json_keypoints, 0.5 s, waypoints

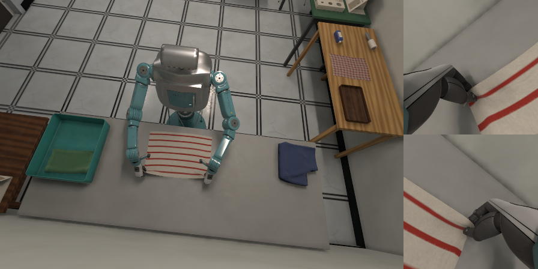R 653 -200 824, -21 14 -97, 98 2 -21, 0, tips 16 41 124, 21 54 124, 4 48 125. L 651 232 823, -20 -14 -97, -98 1 20, 0, tips 10 -41 125, 17 -49 125, 4 -51 126. Base. Camera 896 150 2195, -39 2 -92, -10 99 6
{"right": {"points": [678.0, -216.1, 940.1, 643.5, -199.9, 825.9, 663.1, -199.5, 821.8], "thumb": [16.0, 41.2, 123.6], "index": [21.4, 54.2, 124.3], "middle": [3.6, 48.1, 124.7]}, "left": {"points": [674.9, 248.3, 939.6, 640.9, 231.7, 825.3, 660.5, 231.6, 821.2], "thumb": [10.5, -41.1, 125.0], "index": [17.4, -48.7, 124.8], "middle": [4.2, -51.4, 126.5]}, "base": [0.0, 0.0, 0.000]}

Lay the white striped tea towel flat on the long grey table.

{"right": {"points": [679.2, -218.8, 938.7, 643.9, -202.7, 824.7, 663.4, -202.3, 820.5], "thumb": [17.3, 57.8, 116.7], "index": [19.9, 45.2, 121.1], "middle": [4.3, 43.0, 122.1]}, "left": {"points": [678.0, 251.3, 938.3, 642.4, 235.0, 824.4, 661.9, 234.7, 820.1], "thumb": [17.5, -63.0, 116.6], "index": [19.7, -36.7, 119.9], "middle": [4.9, -43.5, 122.4]}, "base": [-0.2, 0.0, 0.000]}
